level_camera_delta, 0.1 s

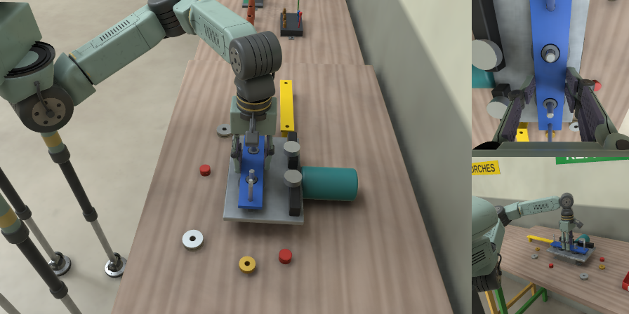R 28 573 559, 0 100 0, -100 0 8, 46. Base. Camera 670, -1 71 71, 100 1 0

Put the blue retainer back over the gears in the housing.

R500498500500500500511 B500500500
